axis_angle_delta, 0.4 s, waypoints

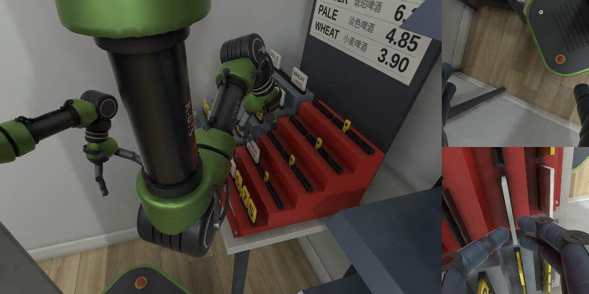R 457 -150 139, 1 15 -99, -72 69 10, 10, tips 0 -16 144, 12 11 146, -12 11 145. L 240 164 -27, 14 -44 -89, -83 43 -35, 126, tips 0 75 145, 12 -74 147, -12 -74 147. Base. Camera -70 -391 549, 65 43 -62, 55 -83 1

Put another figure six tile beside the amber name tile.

right position: 7.0 8.0 0.6; rotation: -0.73 0.52 0.43 7.5; gripper: 1.5; thumb: 0.0 -0.1 0.2; index: 0.0 0.5 0.1; middle: 0.0 0.4 0.2
left position: 0.1 0.0 0.0
base: 0.0 0.0 0.0
